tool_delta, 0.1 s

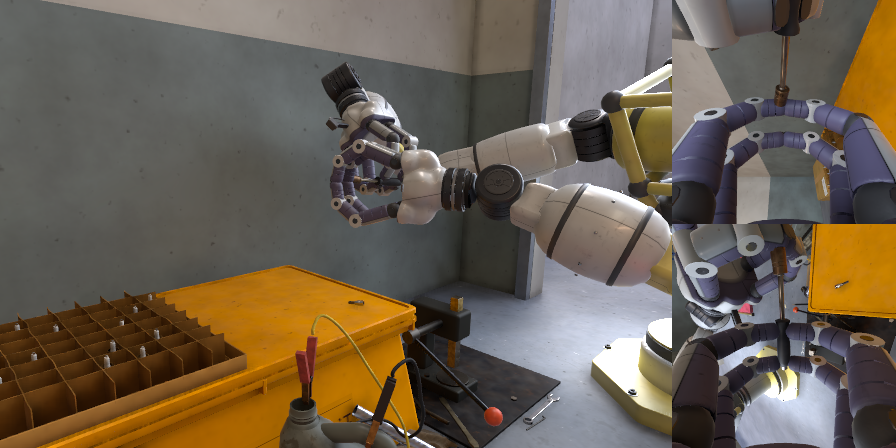R 134 113 1114, 36 76 -55, -52 65 55, 8, tips 30 -18 209, 29 16 209, -29 18 209, -29 -18 209. L 0 94 1011, -91 -2 42, -3 100 -3, 0, tips 29 8 209, 29 -6 209, -29 -9 209, -29 9 209. Camera 675, 0 18 98, 100 -1 0

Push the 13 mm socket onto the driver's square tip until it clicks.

R506500500500500501492t500522485i500466476m500465476r500536475 L519497495501501500501t501477483i500534471m500538472r500463472
